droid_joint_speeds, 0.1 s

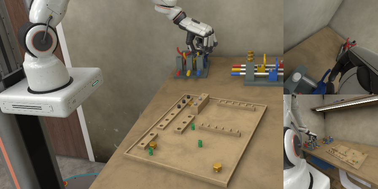R joints -53 36 97 -72 39 90, 550 488 73, 6 2 -100, 100 5 6, 0, tips 24 52 155, 26 78 157, 9 63 93, -15 59 83, -31 58 75. Torso joints 546. Base. Camera 798 -847 541, -36 83 -42, 93 34 -13

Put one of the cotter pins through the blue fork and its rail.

[-0.05, 0.03, 0.10, -0.45, 0.01, 0.47, 1.00, 0.000, 0.000, 0.000, 0.000, 0.000, 0.000, 0.000, 0.000, 0.000, 0.000, 0.000, 0.000, 0.000, 0.000, 0.000, 0.000, 0.000, 0.000, 0.00]
